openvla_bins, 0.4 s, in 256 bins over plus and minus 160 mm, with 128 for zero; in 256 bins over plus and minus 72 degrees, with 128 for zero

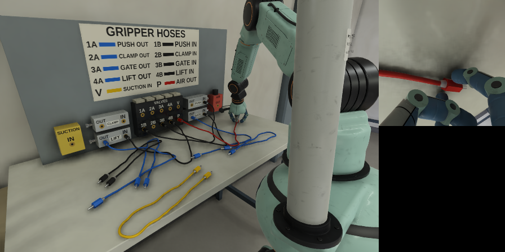R 273 -24 1126, 16 69 71, 32 -71 62, 33, tips 0 29 103, 20 11 147, -20 11 146. Base. Camera 413, -1 -93 -37

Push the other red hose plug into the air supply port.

126 128 128 128 128 128 60 128 128 128 128 128 128 128 128 128 128 128 128
